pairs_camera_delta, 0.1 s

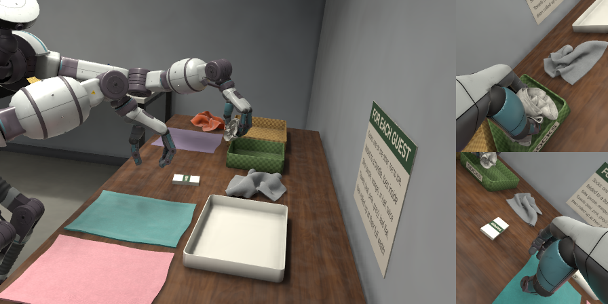R -234 23 1291, -9 94 33, 98 3 20, 49, tips 21 23 153, 30 93 154, 6 93 154. L 31 -78 1670, -10 94 33, -86 -25 44, 16, tips 19 -33 154, 30 -69 155, 5 -69 156. Base. Camera 1402, 9 -94 -33

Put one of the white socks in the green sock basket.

R: rotation rx=+0.1 ry=+0.0 rz=+0.0 grip=-1 thumb thumb_x=+0 thumb_y=+0 thumb_z=+0 index index_x=+0 index_y=+0 index_z=+0 middle middle_x=+0 middle_y=+0 middle_z=+0 | L: position x=+28 y=+5 z=+10 rotation rx=+0.3 ry=-0.6 rz=-0.7 grip=-15 thumb thumb_x=+3 thumb_y=-14 thumb_z=-3 index index_x=-1 index_y=+7 index_z=-2 middle middle_x=+0 middle_y=+6 middle_z=-2 | base forward=+0 left=+0 turn_left=+0.0
